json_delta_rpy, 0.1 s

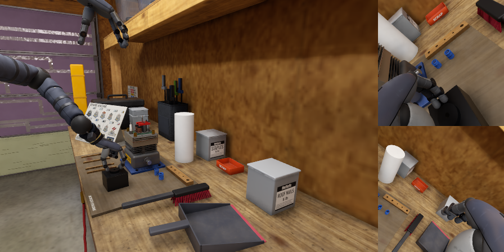R 435 73 573, 0 0 -100, 100 0 0, 96, tips 15 -12 123, 21 106 124, 4 106 125, -13 107 122, -28 104 102. L 478 256 97, 1 0 -100, -100 -1 -1, 37, tips 15 -20 124, 24 -73 125, 7 -72 125, -10 -43 56, -22 -41 51. Base. Camera 290 -642 482, 52 82 -23, 85 -53 1

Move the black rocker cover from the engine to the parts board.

{"left": {"position": {"x": -0.4, "y": 0.0, "z": 3.4}, "grip": 0.51, "thumb": {"thumb_x": 0.0, "thumb_y": 1.4, "thumb_z": 0.0}, "index": {"index_x": 0.0, "index_y": -1.9, "index_z": 0.0}, "middle": {"middle_x": 0.1, "middle_y": -2.4, "middle_z": 0.0}, "ring": {"ring_x": 0.4, "ring_y": 0.0, "ring_z": 3.0}, "little": {"little_x": -0.2, "little_y": 0.5, "little_z": 1.5}}}
